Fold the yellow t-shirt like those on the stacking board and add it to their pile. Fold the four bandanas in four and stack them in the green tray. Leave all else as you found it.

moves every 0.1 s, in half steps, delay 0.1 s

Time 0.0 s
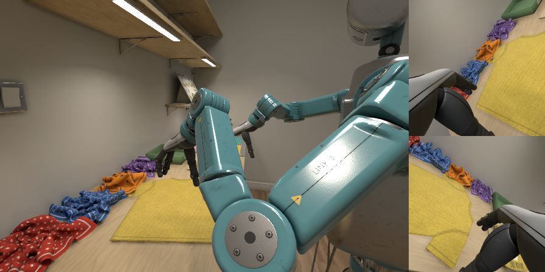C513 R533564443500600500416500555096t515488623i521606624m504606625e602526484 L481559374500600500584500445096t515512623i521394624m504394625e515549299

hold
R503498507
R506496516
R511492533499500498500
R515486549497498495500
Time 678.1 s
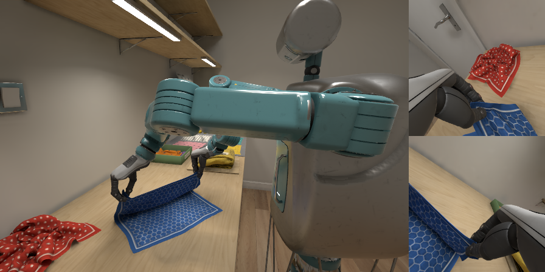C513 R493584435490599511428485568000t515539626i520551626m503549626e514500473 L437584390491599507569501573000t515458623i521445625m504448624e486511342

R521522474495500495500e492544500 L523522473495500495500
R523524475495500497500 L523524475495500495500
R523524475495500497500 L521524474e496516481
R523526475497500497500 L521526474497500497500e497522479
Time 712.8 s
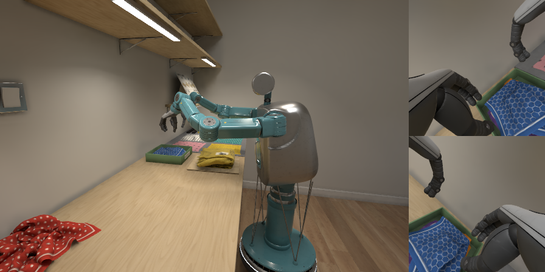C513 R454560580496598481400496504041t515519624i521575626m504575625e535542628 L446560543503598519594504465042t515481624i521425625m504425625e504544470

R517526490502492500500t501503500i500498500m500499500 L514526495498500500500t500498500i500501500m500501500
R522534487502488499500t500499500m500499500 L516534494496500501500t500494499i500504499m500502499
R524536487502486499500 L518538492496500501500t500502500i500501500m500501500
R524536485504486499500 L520536494496500499500
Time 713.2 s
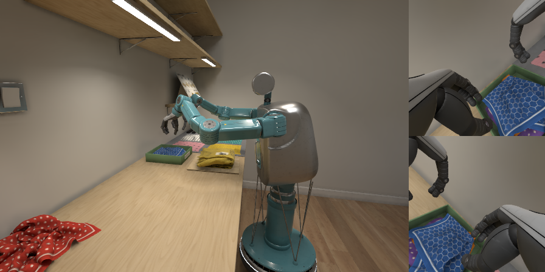C513 R457565578496598483400496499036t515523624i521572625m504574625e536545630 L449565542503598517594504465036t515477624i521427625m504427625e504548467

R524536485504486499500 L520536494496500499500
R524536485502486499500 L520534494
R519528488502490499500 L516530494498500500500
R513520491502492499500 L511520496
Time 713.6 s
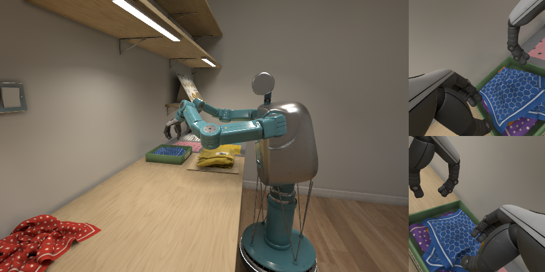C513 R462572575499599485401497489038t515521624i521573626m504573625e538549632 L453572541503599515594503465037t515479624i521427625m504427625e505552464

R505510495 L505510497498500500500
R502504499
L500500500
hold
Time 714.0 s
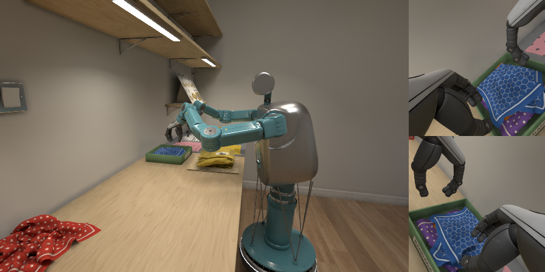C513 R464575574500599486401498485038t515521624i521573626m504573625e539551633 L454575540503599514594502465037t515479624i521427625m504427625e506554463

hold
R496508501i500499500
R491518502502498500500t500504500i500496500m500498500
R485532501504498501500t500501500i500498500
R481542502504496501500t500503500i500498500m500499500e499510496
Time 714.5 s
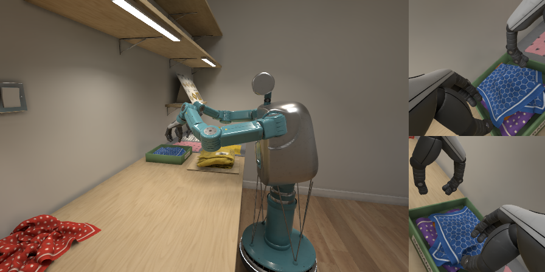C513 R463577575500599487401498484035t515522624i521571626m504572625e539552632 L455575540503599514594502465037t515479624i521427625m504427625e506554463

R483548502504496501500t500507499i500495499m500497499
R487548503504496501500t500501500i500501500m500499500
R492550500504496501500t500499500
R496550501
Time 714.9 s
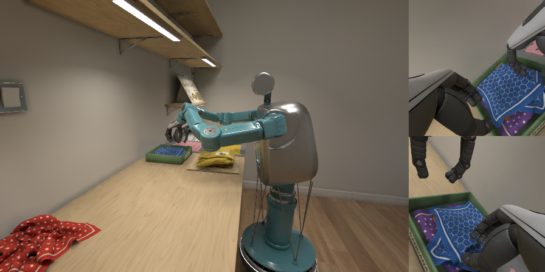C513 R460587575500599490402498481029t515526624i521569625m504570625e538555631 L455575540503599514594502465037t515479624i521427625m504427625e506554463

R498550500i500501500
R500550500
R500540500
R500528500
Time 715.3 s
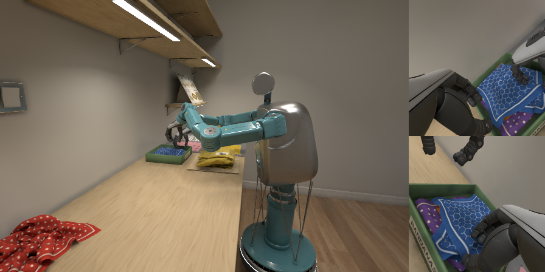C513 R459597575500600490402498481032t515523624i521571625m504571625e539560630 L455575540503599514594502465037t515479624i521427625m504427625e506554463

R500514500
hold
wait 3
R499500498i500499500
R499500496t500504500i500497500m500499500
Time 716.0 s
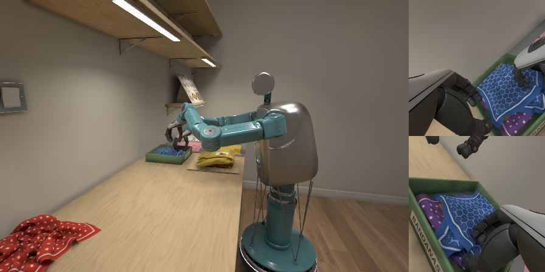C513 R459600575499600490402497481032t515523624i521571625m504571625e540562630 L455575540503599514594502465037t515479624i521427625m504427625e506554463

R499500494t500501500i500498500m500498500
R499500494t500504500i500495500m500495500
R497500493t500503500i500495500
R497500493m500495500
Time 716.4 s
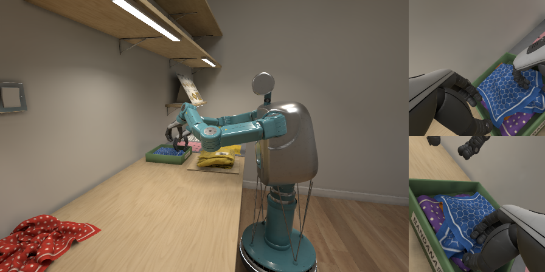C513 R459600574499600490402497481028t515526624i521568625m504569625e539562629 L455575540503599514594502465037t515479624i521427625m504427625e506554463

Rt500503500
Ri500497499
Rt501508498i500494498m500498499
Rt501512497i499491498m500496499
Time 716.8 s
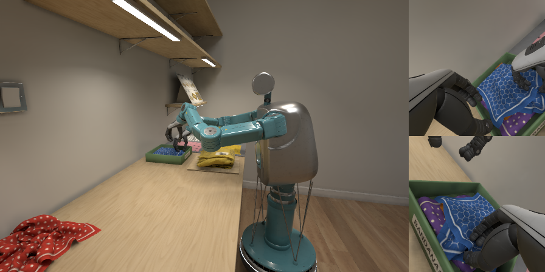C513 R459600573499600490402498481020t515529624i521563625m504564625e539562629 L455575540503599514594502465037t515479624i521427625m504427625e506554463

hold
Rm500497499
Rt500505499i500496499m500498499
Rm500498500
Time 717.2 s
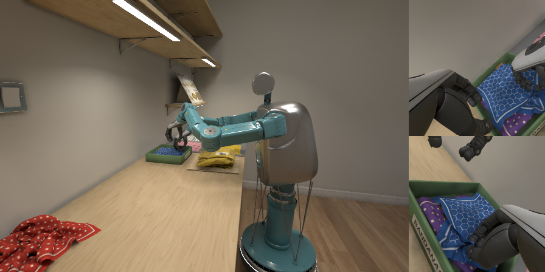C513 R459600573499600490402497481004t516539622i520556624m504560624e539562629 L455575540503599514594502465037t515479624i521427625m504427625e506554463

Rt500505499i500496499m500498500
Ri500496499m500498500
Rt501505499i500495499m500498500
Rm500498500
Rt501506498m500498500
Rt501507498i500495499m500498500
hold
Ri499494498m500498500
Rt501508498i499493498
Rm500498500
hold
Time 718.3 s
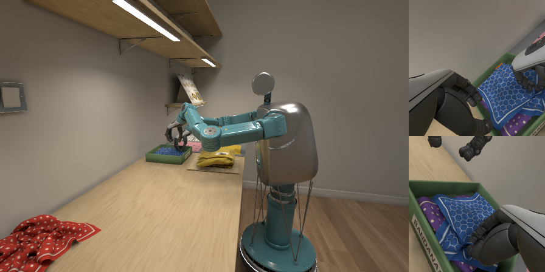C513 R459600573499600490402497481000t515540623i521554625m504554624e539562629 L455575540503599514594502465037t515479624i521427625m504427625e506554463

Rt501509497i500492497m500498499
hold
R500494500i499491497
R500486502m500499500
R498476501
R498472501t502510497m500499500
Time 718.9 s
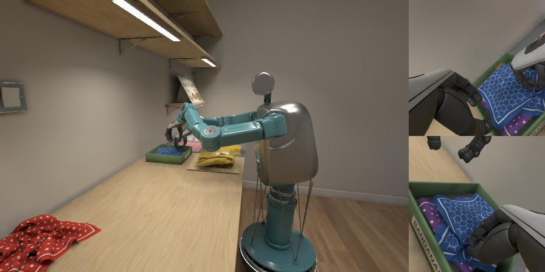C513 R459599573499600490402497481000t515540623i521554625m504552623e539561629 L455575540503599514594502465037t515479624i521427625m504427625e506554463

R498468501
R500468502
R498468501m500499500
R497468503e496476501
